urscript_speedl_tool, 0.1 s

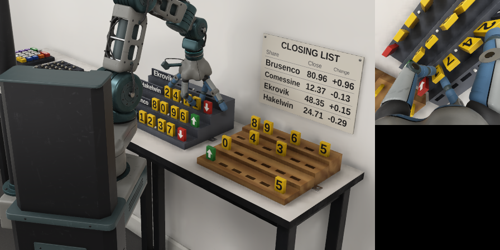R 36 691 1730, 6 99 14, 71 -14 69, 19, tips 0 -17 156, 124 0 138, 0 21 159, -124 0 138. Base. Camera 764, 0 41 91, 100 -1 0

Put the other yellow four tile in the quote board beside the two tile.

speedl(in_tool([0.002, 0.005, -0.034, 0.00, 0.00, 0.00]), a=5)
rq_move(223)
set_thumb([0.000, 0.000, 0.000])
set_index([0.000, 0.000, 0.000])
set_middle([0.000, 0.000, 0.000])
set_ring([0.000, 0.000, 0.000])
set_base([0.000, 0.000, 0.00])
